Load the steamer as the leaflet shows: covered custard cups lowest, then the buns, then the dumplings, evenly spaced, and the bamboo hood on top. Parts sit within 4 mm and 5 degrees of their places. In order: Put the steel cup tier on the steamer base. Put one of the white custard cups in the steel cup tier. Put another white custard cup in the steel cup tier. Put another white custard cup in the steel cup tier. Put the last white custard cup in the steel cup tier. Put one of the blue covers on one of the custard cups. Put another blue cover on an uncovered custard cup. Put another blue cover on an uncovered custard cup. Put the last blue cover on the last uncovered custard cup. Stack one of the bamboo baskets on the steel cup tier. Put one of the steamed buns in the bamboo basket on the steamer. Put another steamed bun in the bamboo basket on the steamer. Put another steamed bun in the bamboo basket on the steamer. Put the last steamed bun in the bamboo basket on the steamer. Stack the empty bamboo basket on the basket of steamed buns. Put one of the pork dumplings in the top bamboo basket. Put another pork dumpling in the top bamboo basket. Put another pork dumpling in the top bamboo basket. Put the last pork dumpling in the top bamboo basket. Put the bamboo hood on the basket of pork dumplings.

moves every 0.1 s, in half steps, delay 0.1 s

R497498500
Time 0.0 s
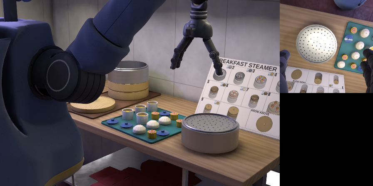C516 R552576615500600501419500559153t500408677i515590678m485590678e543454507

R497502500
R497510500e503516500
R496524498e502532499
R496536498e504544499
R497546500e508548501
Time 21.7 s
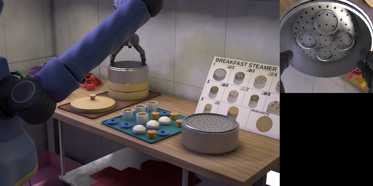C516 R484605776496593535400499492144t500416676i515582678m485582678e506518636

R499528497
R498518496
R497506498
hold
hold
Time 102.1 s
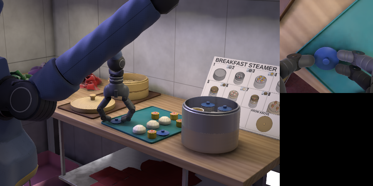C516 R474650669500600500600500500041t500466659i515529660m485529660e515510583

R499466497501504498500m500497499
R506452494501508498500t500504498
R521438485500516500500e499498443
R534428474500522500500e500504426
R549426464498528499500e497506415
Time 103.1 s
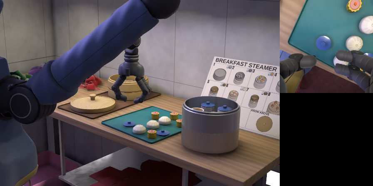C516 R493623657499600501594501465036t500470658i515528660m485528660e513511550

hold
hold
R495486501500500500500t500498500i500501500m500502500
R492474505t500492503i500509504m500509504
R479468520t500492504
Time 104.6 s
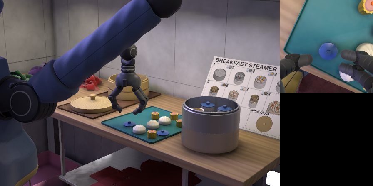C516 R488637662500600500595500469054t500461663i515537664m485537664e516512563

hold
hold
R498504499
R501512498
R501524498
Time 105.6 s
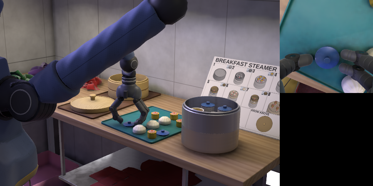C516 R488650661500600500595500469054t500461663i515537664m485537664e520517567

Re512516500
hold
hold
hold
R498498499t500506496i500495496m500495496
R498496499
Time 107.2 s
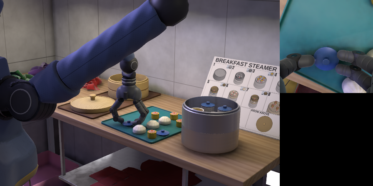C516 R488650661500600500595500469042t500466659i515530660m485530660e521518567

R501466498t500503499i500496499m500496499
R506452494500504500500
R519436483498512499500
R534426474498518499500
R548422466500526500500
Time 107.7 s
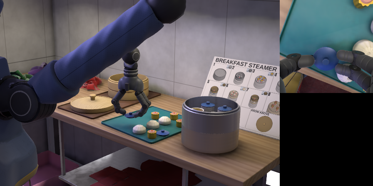C516 R492638659500600500593500464041t500465659i515529660m485529660e518515560

R556428457500530500500
R563436454498534499500e461478433
R564442455497536498500e448460446
R562446455498536496500e439450454
R563452454499536497500e451464457
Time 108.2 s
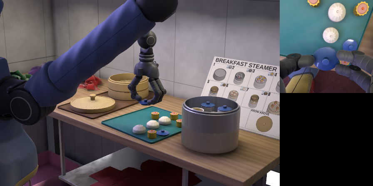C516 R508620647500600501578501438041t500465659i515529660m485529660e510512540

R565456450498536499500e469486458
R566462451498536499500
R568466452498536499500e466480475
R569466450498536496500e454464484
R571468447498536496500e466476482
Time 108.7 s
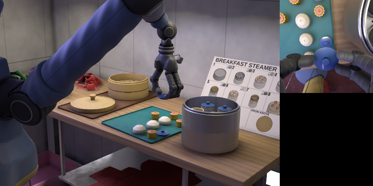C516 R525611635499600501556501417041t500465659i515529660m485529660e499506528

R575476445499534497500
R579486442498532499500
R576494443498528499500
R564498452498522499500
R551500461498516499500
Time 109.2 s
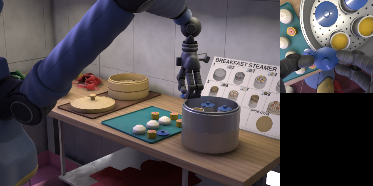C516 R548607619499600501525501403041t500465659i515529660m485529660e494504523

R534502474498510496500
R521502485
R508500491
R502496497500500500500
hold
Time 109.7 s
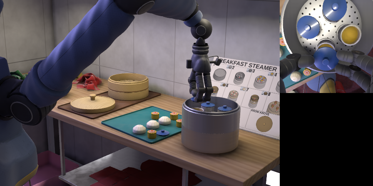C516 R555607613500600500519500402041t500465659i515529660m485529660e494505522

hold
R496502500
R496510500
R496520500
R496528500
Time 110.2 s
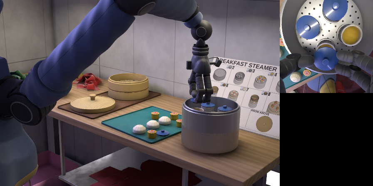C516 R555609614500600500519500402041t500465659i515529660m485529660e495505522

R498530499
R497526498
R497520498
R497512498
hold
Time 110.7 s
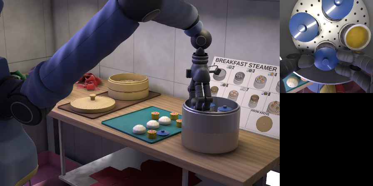C516 R555617614500600500519500402041t500465659i515529660m485529660e498509521

R497498501
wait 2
Ri500498500m500498500
Rt500501500i500499500m500499500
Rt500499501i500501500m500501500
Rt500498503i500502500m500502500
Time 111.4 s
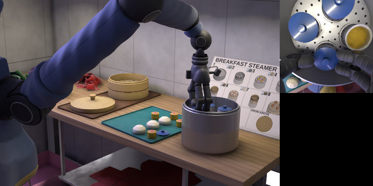C516 R555617614500600500519500402041t500466659i515529660m485529660e499510521

Rt500497505i500504500m500504500
hold
hold
Rt500501498i500504502m500504502
Rt500501497
hold
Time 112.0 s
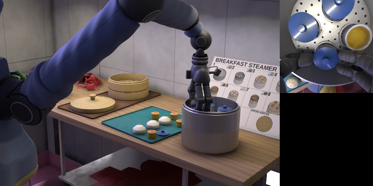C516 R555617614500600500519500402049t500463663i515534661m485534661e499510521

hold
Rt500499500
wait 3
R497488498500504500500
R497478498500510500500
R496466500501518498500
R495458501498526499500e478472513
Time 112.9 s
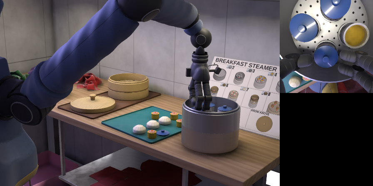C516 R555615614500600500514500401051t500463661i515535662m485535662e498509521

R490454501498532499500e468456523
R485452505500536500500e473468514
R484456504500538500500
R484462504500538500500
R480466507500536500500
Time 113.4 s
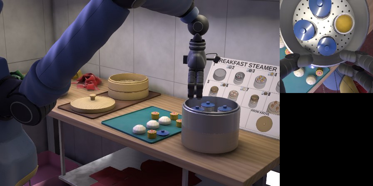C516 R552603615500600500482500402051t500463661i515535662m485535662e491501523

R477466507500536500500
R476468509500536500500
R476472509500538500500
R474476508500538500500e479476511
R474478508500536500500e473470514
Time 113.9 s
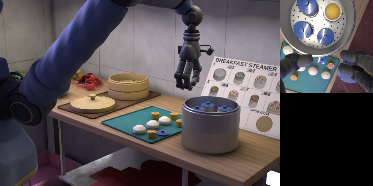C516 R547596617500600500448500414051t500462661i515535662m485535662e489500523

R472478509500536500500e487486506
R473484510502536501500
R473488510502536501500
R472490511500538500500
R470492512500538500500
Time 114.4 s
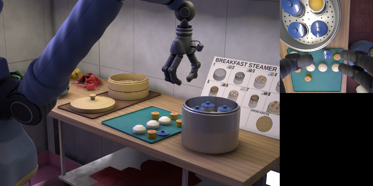C516 R540592620500600500422500437051t500462661i515535662m485535662e485496523

R471492513500536500500
R472496511499536502500
R472498511499536502500
R473500510500536500500e502502501
R473502510500536500500e483484506
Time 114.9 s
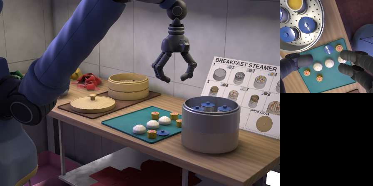C516 R533591624500600500405500468051t500462661i515535662m485535662e486497523

R472504511500538500500e489488507
R472504511500538500500
R477508512502536501500
R478512510502536501500
R478512510500536500500
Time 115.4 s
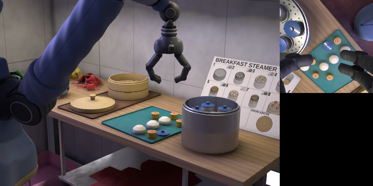C516 R527594627500600500400500503051t500462661i515535662m485535662e485496524

R478512510500536500500
R478514510500536500500
R480516509500538500500
R483518509500538500500
R483520509500536500500
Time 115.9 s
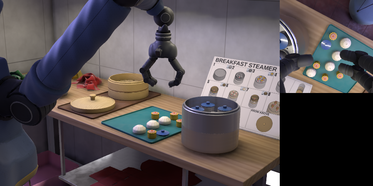C516 R522598630500600500406500535051t500462661i515535662m485535662e490500524

R484520507500536500500
R486522508500536500500
R489524507500536500500e511508504
R489524507500538500500e490486508
R490522506501538498500e496492507
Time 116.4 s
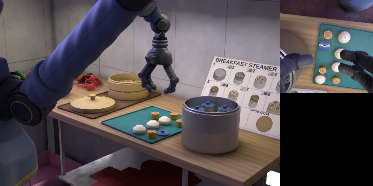C516 R519606632500600499426500568051t500462661i515535662m485535662e495504525

R491522507501536498500e516512500
R495528504502536501500e526524499
R497530505502536501500e528526500
R497528505500536500500e527526502
R496526502501536498500
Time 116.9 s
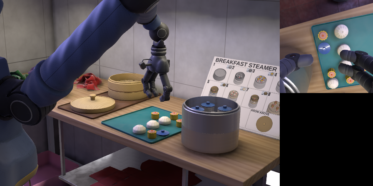C516 R518614634499600500454500589051t500462661i515535662m485535662e497505527

R499528502501538498500
R501530503500538500500
R502532504500536500500
R503532502500536500500
R505534499501536498500
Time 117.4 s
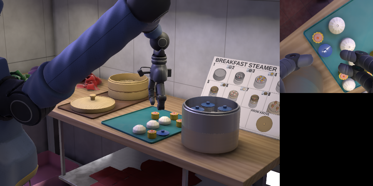C516 R519623635499600500488500599051t500462661i515535662m485535662e504511528

R505536499501536498500
R507536500500536500500
R510538499498536499500
R513536498499532497500
R510532499501526498500
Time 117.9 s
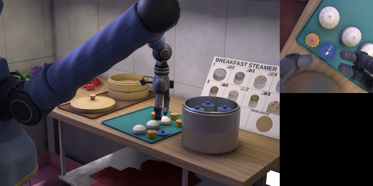C516 R521632635500600500520500598051t500462661i515535662m485535662e511518530

R508524498500518500500
R505516499500512500500
R501508498501506498500
hold
hold
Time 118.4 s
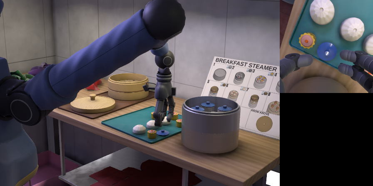C516 R524639635500600500535500594051t500462661i515535662m485535662e514523530

hold
R497502501t500499501i500502503m500502503e503500502
R498512499
R498524499
R498534499
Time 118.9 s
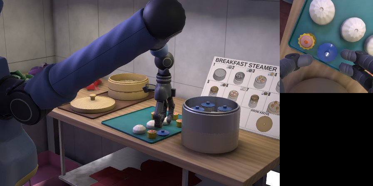C516 R524641635500600500535500594053t500462662i515537664m485537664e515523530

R498536499
R498532499
R497524498
R496516500
hold
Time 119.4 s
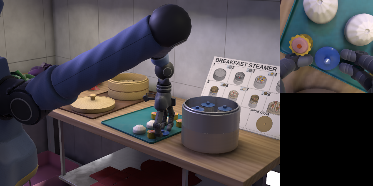C516 R524650635500600500535500594053t500462662i515537665m485537665e519528532

hold
R497500498t500503498i500496496m500496496
R497496498t500506497
Ri500496496m500496496
Rt500503498i500497499m500497499
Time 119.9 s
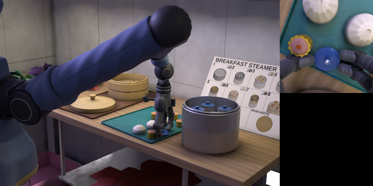C516 R524651635500600500535500594045t500466660i515533661m485533661e519529532

Rt500500499i500496499m500496499
Rm500496500
Rt500497502i500499500m500499500
Rt500501500i500499499m500499499
R498496499t500501500i500499499m500499499
R498492499t500502498i500497499m500498499
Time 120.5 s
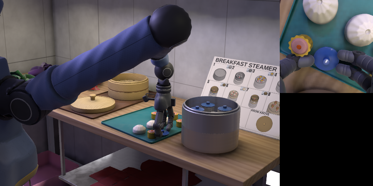C516 R524651635500600500535500594043t500465660i515530660m485530660e519529532

R497486501
R497480501i500498500
R498466499500492500500
R499452497500484500500
R499438495500476500500
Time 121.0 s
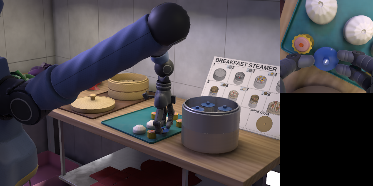C516 R524648635500600500534500594042t500465658i515529660m485529660e517526531

R498430492500468500500e465460488
R500430488500464500500
R501434487500462500500
R503442483499462502500
R505446480497464501500
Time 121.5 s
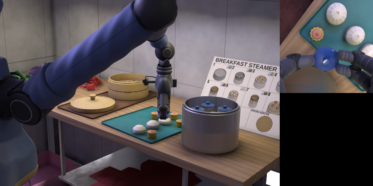C516 R524629633500600500504500600042t500465658i515529660m485529660e508516527

R508450479498464499500
R511452478500462500500
R512454477499462502500
R517458475500464500500
R520462475500464500500
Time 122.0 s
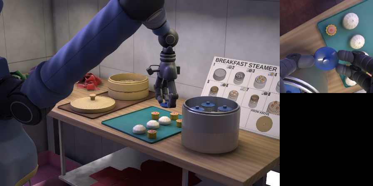C516 R527618628500600500471500596042t500465658i515529660m485529660e499509522

R523464474500462500500e471478494
R524468475500462500500
R527472474498462499500
R533478473498464499500
R534480474500464500500
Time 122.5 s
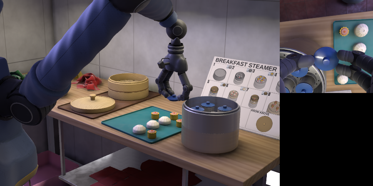C516 R534608620500600500437500577042t500465658i515529660m485529660e491503519

R537484473500462500500
R540486472500462500500
R541490473500464500500
R541494473501464498500
R546496474499462497500
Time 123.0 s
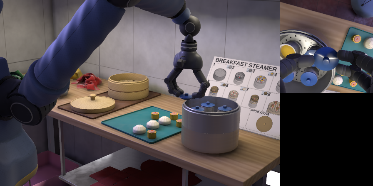C516 R544605614499600500415499553042t500465658i515529660m485529660e487500520

R549498473499462497500e499490518
R553502473500464500500e503492518
R556504473500464500500
R553506473501468498500
R547506477501476498500e524518503
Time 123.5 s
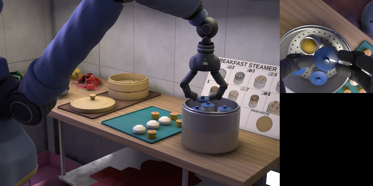C516 R560606606499600500401499517042t500465658i515529660m485529660e487497524

R536502482499482497500e530526497
R524502487499488497500e525524497
R510500494e517516499
R501496498t500501500i500498499
hold
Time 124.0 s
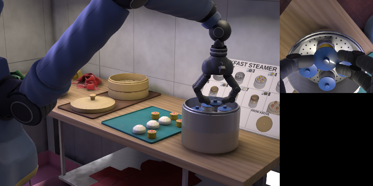C516 R570607602500600500400500502042t500465658i515529660m485529660e491501523

hold
R497502498
R497510498
R497520498
R497528498
